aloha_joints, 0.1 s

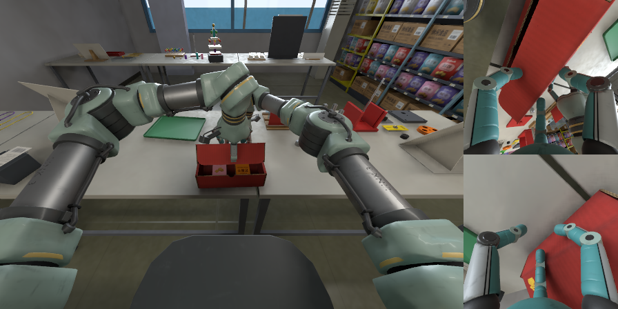R joints 91 5 -91 43 -110 94 3, 667 -16 68, 8 22 -97, -99 -10 -10, 52, tips 0 -34 147, 30 17 147, -30 16 147. L joints 98 13 -81 102 -144 124 107, 513 -3 177, 35 2 -94, 43 89 18, 68, tips 0 42 147, 37 -21 147, -36 -21 147. Torso joints 249. Base. Head 0 42. Camera 110 0 511, 73 0 -68, 0 -100 0
[1.715, 0.221, -1.409, 1.781, -2.513, 2.161, 1.867, 0.48, 0.000, 0.042, 0.147, 0.037, -0.021, 0.147, -0.036, -0.021, 0.147, 1.586, 0.082, -1.584, 0.753, -1.921, 1.638, 0.054, 0.37, 0.000, -0.034, 0.147, 0.030, 0.017, 0.147, -0.030, 0.016, 0.147, 0.249, 0.000, 0.000, 0.000, 0.000, 0.742]

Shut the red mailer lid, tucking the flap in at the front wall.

[1.689, 0.229, -1.464, 1.828, -2.542, 2.091, 1.949, 0.47, 0.000, 0.041, 0.147, 0.036, -0.021, 0.146, -0.036, -0.021, 0.147, 1.586, 0.081, -1.585, 0.752, -1.922, 1.637, 0.053, 0.37, 0.000, -0.034, 0.147, 0.030, 0.016, 0.147, -0.029, 0.018, 0.147, 0.249, 0.000, 0.000, 0.000, 0.000, 0.742]
